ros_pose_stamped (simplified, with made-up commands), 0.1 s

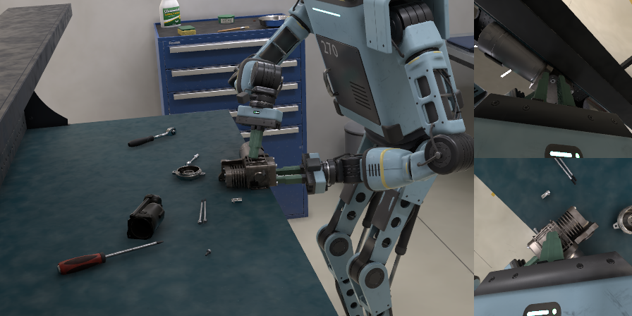R 414 127 91, 32 30 -90, 72 -70 2, 0. L 344 117 11, 97 -24 0, 22 87 -44, 18. Base. Camera 969 1721 697, -29 -89 -34, -95 32 -5
right_pose: {position: {x: 0.4139, y: 0.1268, z: 0.0906}, orientation: {x: -0.896, y: -0.382, z: -0.212, w: 0.078}}
right_gripper: {position: 0.0000}
left_pose: {position: {x: 0.3437, y: 0.1166, z: 0.0114}, orientation: {x: -0.074, y: 0.702, z: -0.241, w: 0.666}}
left_gripper: {position: 0.0179}
base: {forward: 0.0000, left: 0.0000, turn_left: 0.000}

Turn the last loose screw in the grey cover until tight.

right_pose: {position: {x: 0.4133, y: 0.1258, z: 0.0787}, orientation: {x: -0.898, y: -0.383, z: -0.203, w: 0.074}}
left_pose: {position: {x: 0.3447, y: 0.1167, z: 0.0104}, orientation: {x: -0.081, y: 0.701, z: -0.248, w: 0.664}}
base: {forward: 0.0001, left: 0.0001, turn_left: 0.000}
